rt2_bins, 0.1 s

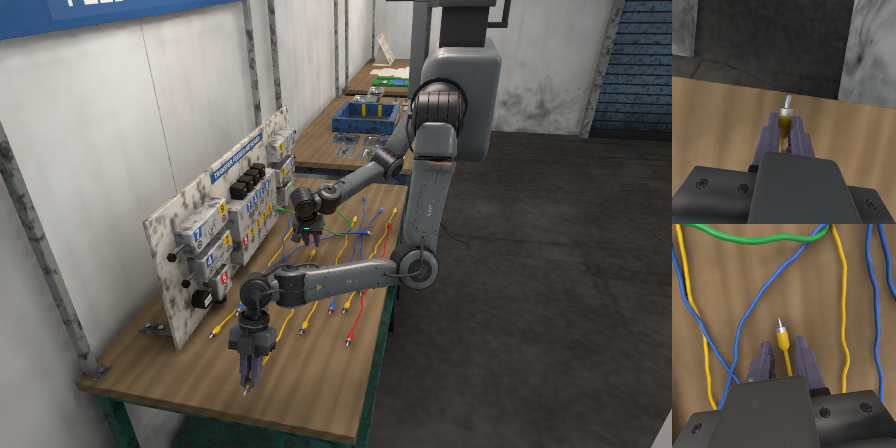R 417 8 66, 1 -38 -93, -100 -3 0, 26. L 396 609 69, 1 39 -92, 100 -3 0, 14. Base. Camera 37 1250 871, 20 -85 -49, -97 -22 -2

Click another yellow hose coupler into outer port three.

0 129 127 120 128 128 130 192 128 128 128 128 128 128 255 128 128 128
